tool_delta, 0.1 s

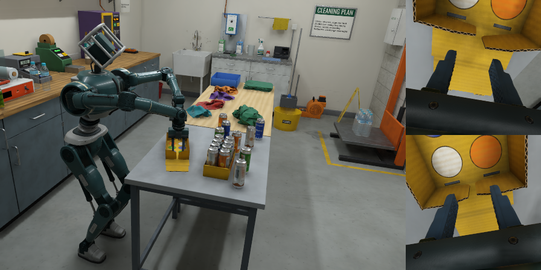R -86 768 1618, 2 100 -1, 100 -1 7, 44. L -110 778 1910, 0 100 -1, -100 0 -8, 44. Base. Camera 1659, 3 39 92, 100 -7 0

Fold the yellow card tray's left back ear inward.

R500498517502501500502 L524498512500500499509
